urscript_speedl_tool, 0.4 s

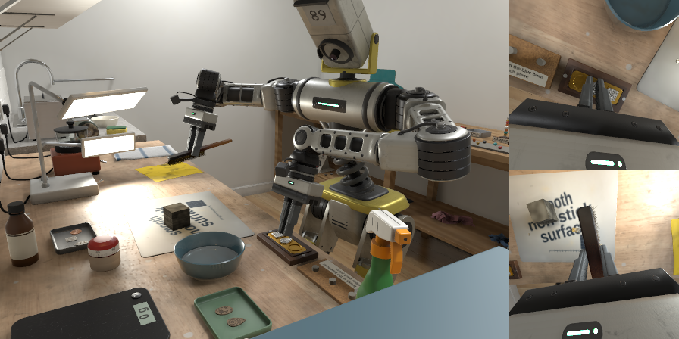R -181 285 1151, -24 96 -17, -59 -1 80, 24. L 71 389 832, -26 94 -21, -63 0 78, 7. Base. Camera 1324, 0 29 96, 100 0 0

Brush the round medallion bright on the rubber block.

speedl(in_tool([0.001, 0.001, -0.001, 0.00, 0.00, 0.00]), a=5) # right
rq_move(255) # right
speedl(in_tool([0.068, -0.202, -0.053, 0.06, 0.01, -0.15]), a=5) # left
rq_move(178) # left
set_base([0.000, 0.000, 0.000])
